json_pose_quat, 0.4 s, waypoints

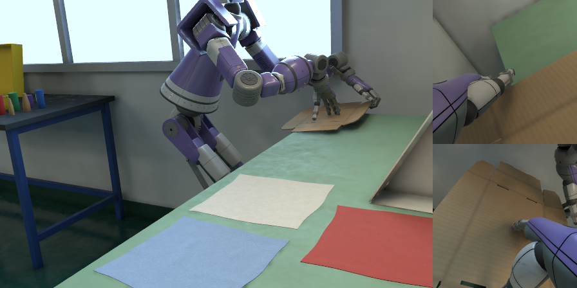R 450 -76 822, -5 -19 -98, 30 93 -20, 96, tips 15 -6 124, 25 133 108, 3 151 105, -14 134 107. L 579 115 811, -2 -14 -99, -100 7 1, 0, tips 65 -96 80, 23 -81 105, 5 -84 111, -14 -79 106. Base. Camera 754 -1840 1228, -37 89 -27, 93 37 -8
{"right": {"position": [0.450, -0.076, 0.822], "rotation": [0.011, -0.154, -0.983, 0.098], "gripper": 0.096, "thumb": [0.015, -0.006, 0.124], "index": [0.025, 0.133, 0.108], "middle": [0.003, 0.151, 0.105], "ring": [-0.014, 0.134, 0.107]}, "left": {"position": [0.579, 0.115, 0.811], "rotation": [0.053, 0.681, -0.729, 0.045], "gripper": 0.000, "thumb": [0.065, -0.096, 0.080], "index": [0.023, -0.081, 0.105], "middle": [0.005, -0.084, 0.111], "ring": [-0.014, -0.079, 0.106]}, "base": [0.000, 0.000, 0.000]}

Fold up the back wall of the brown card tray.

{"right": {"position": [0.448, -0.079, 0.818], "rotation": [0.020, -0.157, -0.981, 0.117], "thumb": [0.015, -0.007, 0.124], "middle": [0.000, 0.147, 0.107], "ring": [-0.012, 0.129, 0.110]}, "left": {"position": [0.576, 0.112, 0.820], "rotation": [0.049, 0.678, -0.732, 0.049], "index": [0.023, -0.078, 0.104], "middle": [0.005, -0.084, 0.112]}}
